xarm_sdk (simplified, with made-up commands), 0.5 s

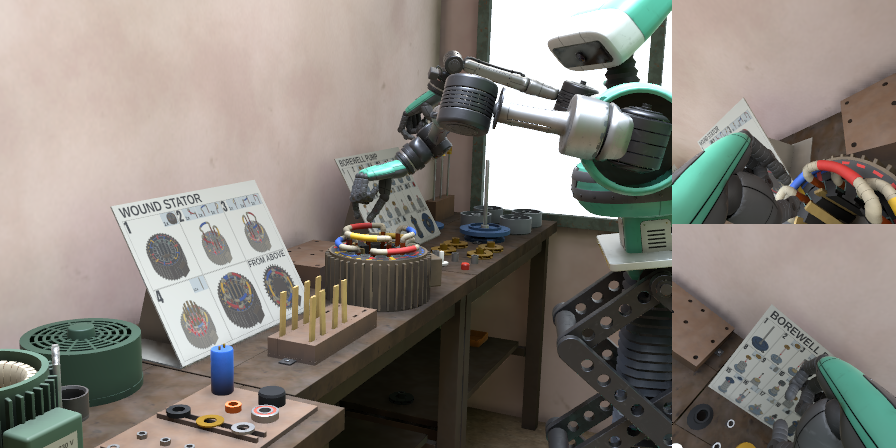R 501 -473 1064, -12 3 -99, 96 -26 -12, 12, tips 18 28 107, 17 67 107, 7 43 74, -10 40 65, -22 39 59. L 572 -46 938, 22 19 -96, -95 -18 -25, 5, tips 15 -32 125, 15 -61 126, 6 -44 74, -10 -40 66, -21 -39 60. Base. Camera 260 1711 1250, 21 -96 -18, -98 -21 1
right.set_servo_cartesian([500.9, -473.3, 1064.5, -172.8, 0.1, 74.7])
right.set_gripper_position(105)
right.move_thumb(17.6, 28.1, 106.6)
right.move_index(17.3, 66.7, 107.3)
right.move_middle(6.6, 43.1, 73.7)
right.move_ring(-9.6, 40.2, 65.5)
right.move_little(-21.5, 39.2, 59.2)
left.set_servo_cartesian([572.1, -45.7, 938.1, -165.4, 8.4, -77.4])
left.set_gripper_position(47)
left.move_thumb(15.1, -32.0, 124.6)
left.move_index(15.4, -60.8, 125.9)
left.move_middle(6.4, -43.7, 74.0)
left.move_ring(-9.8, -40.3, 66.2)
left.move_little(-21.2, -39.3, 59.6)
base.move(0.0, 0.0, 0.0)

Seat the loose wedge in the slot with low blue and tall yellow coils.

right.set_servo_cartesian([501.1, -473.3, 1064.4, -172.9, 0.1, 74.7])
right.set_gripper_position(107)
right.move_thumb(17.1, 27.7, 106.7)
right.move_index(17.2, 66.6, 107.3)
right.move_middle(6.6, 43.2, 73.6)
right.move_ring(-9.6, 40.2, 65.3)
right.move_little(-21.3, 39.2, 58.9)
left.set_servo_cartesian([576.1, -48.8, 916.9, -164.7, 10.2, -62.5])
left.set_gripper_position(48)
left.move_thumb(15.0, -31.9, 124.6)
left.move_index(15.0, -60.9, 125.8)
left.move_ring(-9.9, -40.5, 66.3)
left.move_little(-20.6, -39.3, 59.6)
base.move(0.0, 0.1, 0.0)
